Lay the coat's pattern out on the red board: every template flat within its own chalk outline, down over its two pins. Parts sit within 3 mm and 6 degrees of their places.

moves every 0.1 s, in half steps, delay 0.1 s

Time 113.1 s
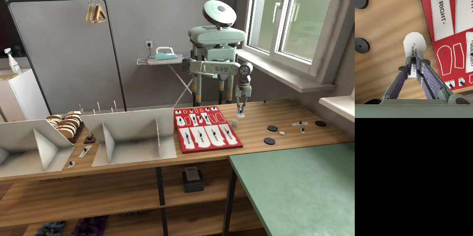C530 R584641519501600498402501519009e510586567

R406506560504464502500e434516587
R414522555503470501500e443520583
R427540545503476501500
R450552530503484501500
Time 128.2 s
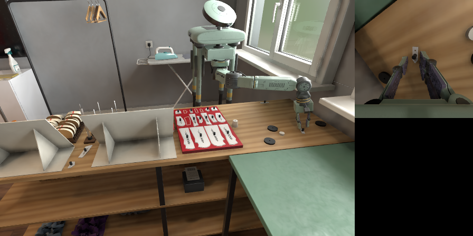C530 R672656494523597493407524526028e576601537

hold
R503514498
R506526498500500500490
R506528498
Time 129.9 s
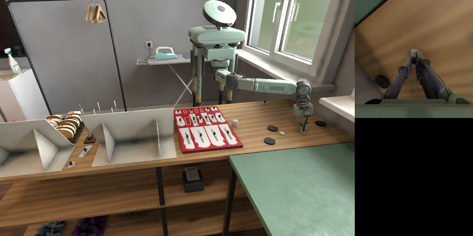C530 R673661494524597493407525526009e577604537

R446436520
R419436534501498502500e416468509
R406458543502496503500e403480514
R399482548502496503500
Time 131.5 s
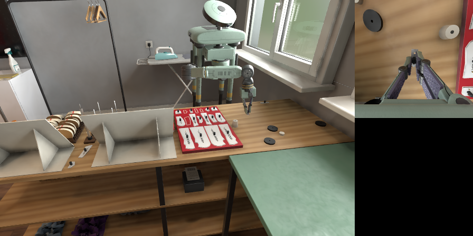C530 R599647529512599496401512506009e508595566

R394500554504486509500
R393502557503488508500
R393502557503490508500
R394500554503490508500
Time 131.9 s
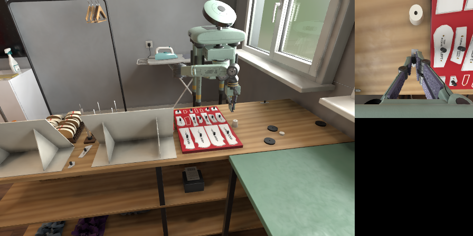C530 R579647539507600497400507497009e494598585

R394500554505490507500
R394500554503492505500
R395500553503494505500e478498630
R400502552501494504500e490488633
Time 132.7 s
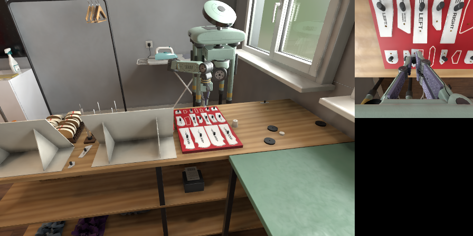C530 R536648560500600499401500488009e483600633

R489526505
R497516502
hold
R500502500
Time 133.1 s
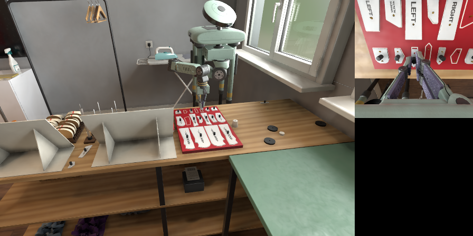C530 R532654562500600500401500487009e483602638

hold
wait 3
R499502498500494500500
R499504498500488500500
R500508500500490500500
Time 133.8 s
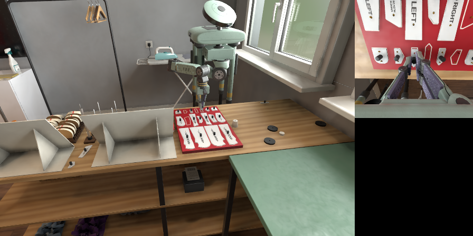C530 R532654562500600500401500484009e483603638

R500512500
R500512500
R500510500
R500510500
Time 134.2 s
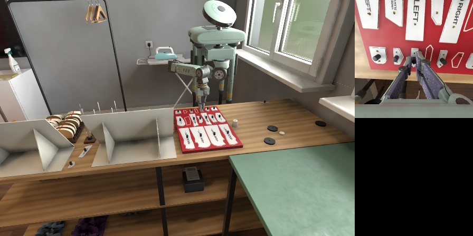C530 R532656562500600500402500481009e483604638

R500508500
R500506500
hold
hold
R500502500500500500512
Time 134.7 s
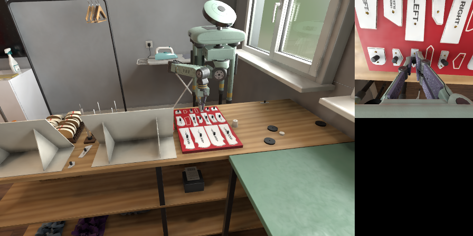C530 R532658562500600500402500481009e483605638

hold
hold
hold
hold
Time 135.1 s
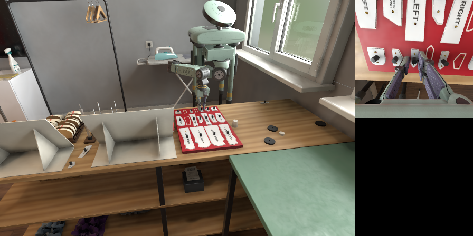C530 R532658562500600500402500481021e483605638

hold
R500494500
R500480500
R504460499500496500507
R514436500502488499500
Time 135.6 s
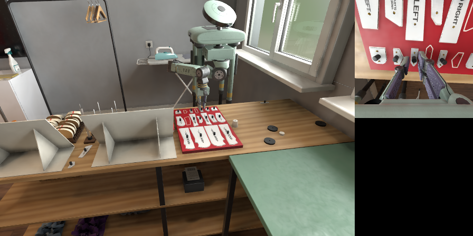C530 R532655562500600499402500481021e483604638

R529428500502474499500
R550442499501454497500e503466462
R566466501501434497500e505462455
R578484500502418496500e503476437
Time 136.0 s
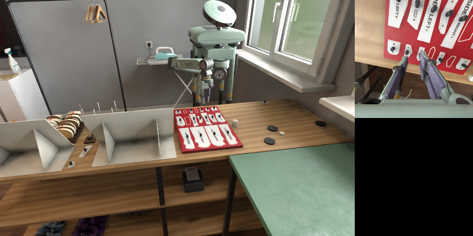C530 R540642562501600500409501458028e484598633

R579498502502414496500e497510422
R582502502501410494500e498524412
R581502505500408493500
R579500506500408493500
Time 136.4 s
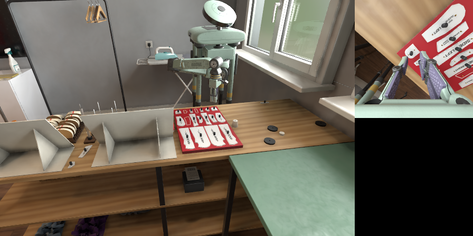C530 R556641563503600502451503413028e484597618

R581500508500408493500
R582500509498408494500e524498411
R580500510497412492500e529484422
R578500512497410492500e534494416
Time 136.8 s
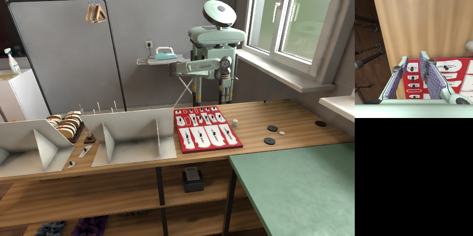C530 R573641565505600503516503401028e487600598

R577500513497410492500
R578502514496410491500
R581500515496408491500
R579500516496410491500
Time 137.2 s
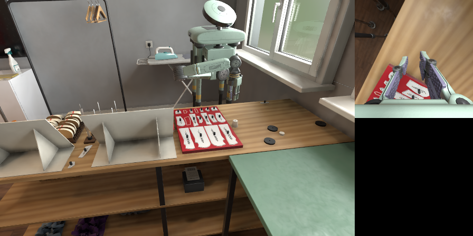C530 R589641568508600505572498431028e496601579

R579500519496410491500
R577500520495412489500
R580500520493408490500
R577500520492412488500
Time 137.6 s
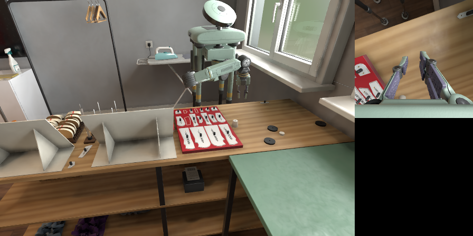C530 R606641572510599507599491488028e511606560

R577500524492408488500
R575500524492412488500e587510447
R576500525492412488500e579482460
R575500528491410487500e580488464
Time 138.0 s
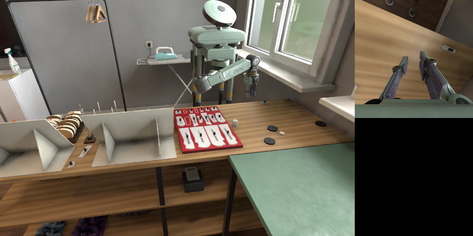C530 R622641577512599509585485551028e530610546

R575502528491410487500e590506465
R575504528491410487500
R580516535491412487500
R586538543491420487500
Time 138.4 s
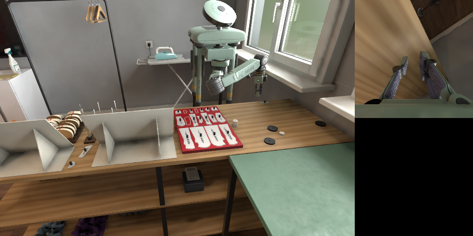C530 R635642582513599511542484589028e549610539

R584556544489434488500
R572560541493452490500
R551552528495470493500
R527536515498486497500
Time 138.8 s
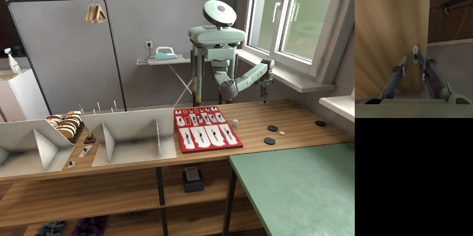C530 R653653592515598512492489599028e570616536

R508522504
R501510502
hold
hold
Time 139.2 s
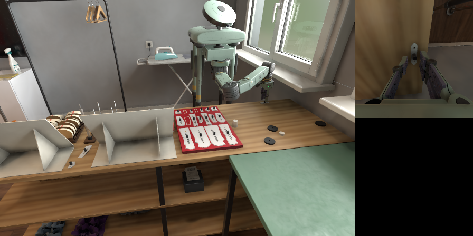C530 R655657593515598512488490599028e574619536

hold
R501514502
R502528503500500500490
R501528504
R502520503500500500473
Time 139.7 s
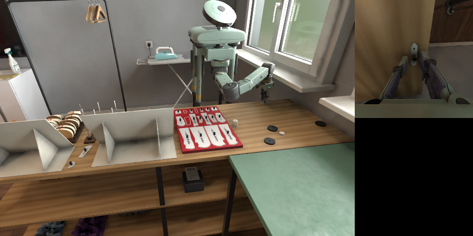C530 R656660593515598512488490599027e574620536

hold
hold
hold
R499498498
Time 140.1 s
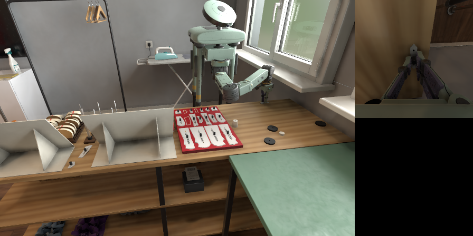C530 R656662594515598512488490599010e574621536

R496486498
R491468494
R468442481500502500500
R442420465501506502500
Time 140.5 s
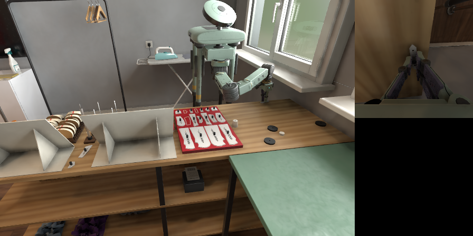C530 R655659593516598512488490599009e573620536

R419420456502512503500
R406434455502518506500
R399460456502524506500
R394482456503530508500
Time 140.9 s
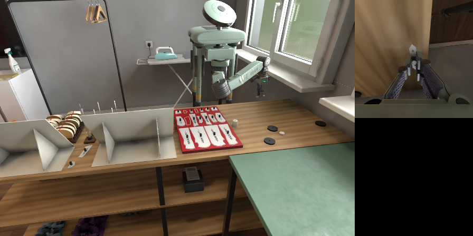C530 R640644585516598511496489599009e556614537

R391494458504536509500e365484551
R390500464502542511500e363474565
R390500467502544511500e372484576
R390502467502546511500e369478592
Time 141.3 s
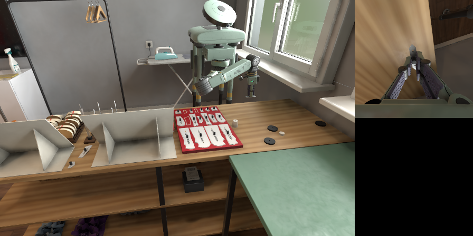C530 R618641576513599509521488597009e529612547

R388500468502548511500e382476603
R389500472502548511500e392470615
R388500475501548509500e402476626
R388500475501548509500e418482627
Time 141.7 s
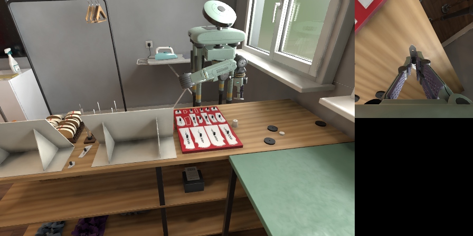C530 R595641570510599507553489584009e503609568

R386500479500548510500e427474638
R387500481500548510500e444476633
R387498483498546508500e458474636
R388500485498546508500e470472632
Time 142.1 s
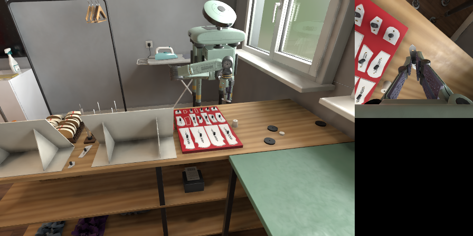C530 R572641565506600505579492561009e488604595

R384500487498544508500e480482623
R387500491497540507500e492484615
R385502492496536505500e502482608
R390506496498530504500e505492591
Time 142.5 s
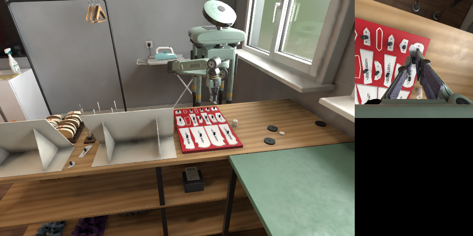C530 R552641562503600502593496537009e483601622

R400522496498524504500e503516571
R416540497498518504500
R440550498499512503500
R463550499499508503500
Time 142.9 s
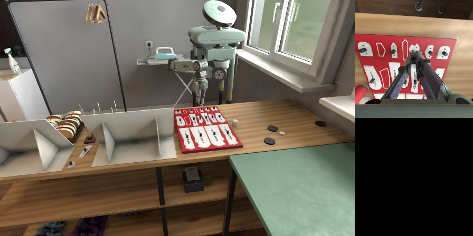C530 R528646561502600500599498516009e483603638

R482540498
R494526499
hold
hold
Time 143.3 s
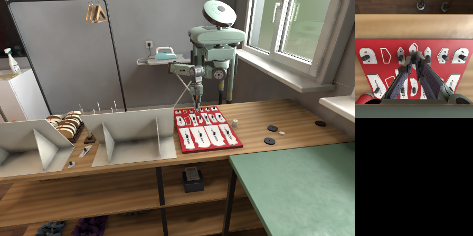C530 R523654561500600500599500513009e483608641

hold
hold
hold
R500502500500506500500
R500502500500514500500
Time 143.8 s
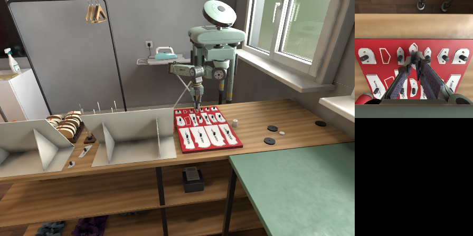C530 R523654561500600500599500512009e483608641

R500504500500520500500
R500504500500522500500
R500504500500516500500
R500508500500508500500
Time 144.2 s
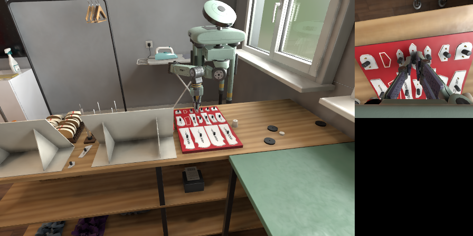C530 R523655561500600500600500499009e483608641

R502510499
R502512499
R500510500
R500508500
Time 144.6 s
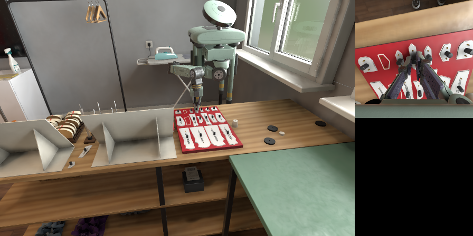C530 R523657561500600500600500496009e483608641

R500506500
hold
hold
R499502498500500500512
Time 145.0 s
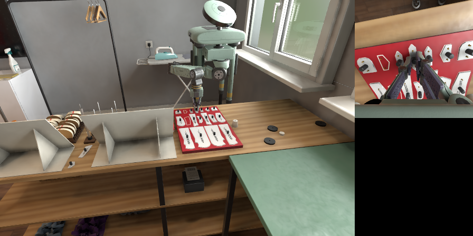C530 R523658561500600500600500496009e483609641

hold
hold
hold
hold
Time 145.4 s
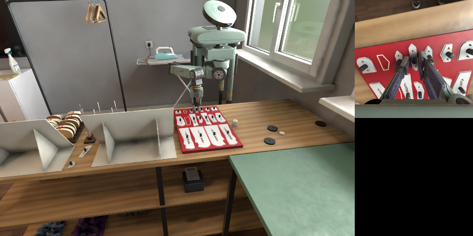C530 R523658561500600500600500496021e483609641

R500490500
R500478500500500500507
R500454500
R501434502
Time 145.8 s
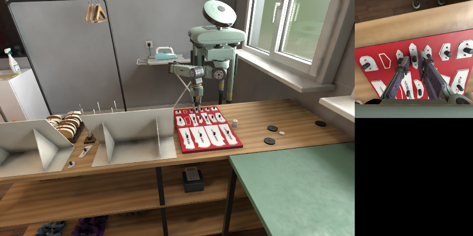C530 R523655561500600500600500496023e483608641

R500420500
R500418500e510438500
R500410500e520412508
R500404500e521418505
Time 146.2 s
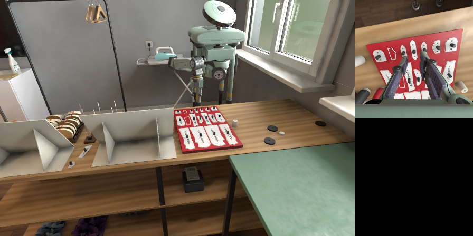C530 R523641561500600500600500497028e484599641

R500412500e516444499
R500428500e510466493
R500448500e507476493
R500466500e505484494
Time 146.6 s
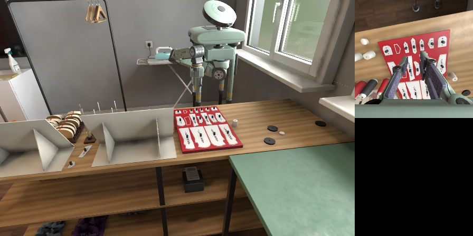C530 R523621561500600500600500496028e488586641

R500486500
hold
hold
R499500498
hold
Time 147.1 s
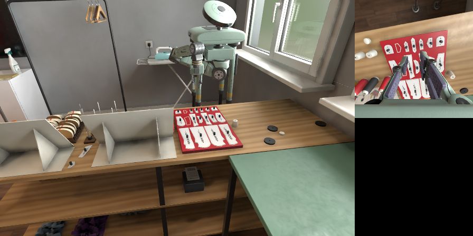C530 R523618561500600500600500497028e489584640

hold
B500498500
B500496500
B501493500
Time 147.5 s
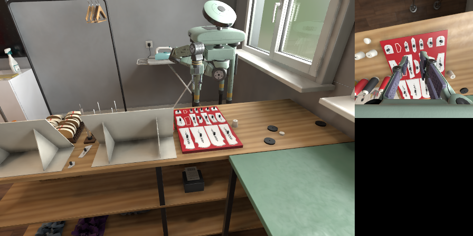C530 R523618561500600500600500496028e488584640

B501491500
B501489500
B500487500
B501485500
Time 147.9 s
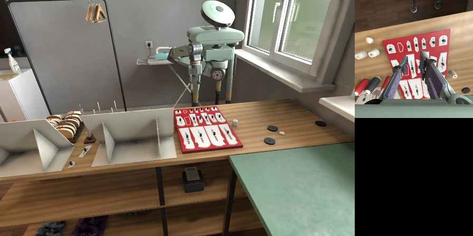C530 R519618560500600500600500496028e485584640

B501482501
B501480501
B501479500
B501477500
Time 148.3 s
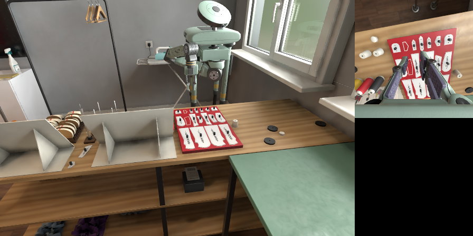C530 R512618559500600500600500497028e478584638

B502475500
B502473501
B502471500
B501470500
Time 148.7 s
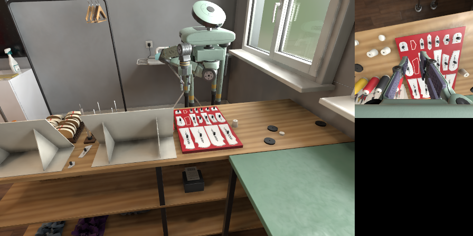C530 R502618558500600500600500497028e468584637

B501469500
B502467501
B502465501
B502462501
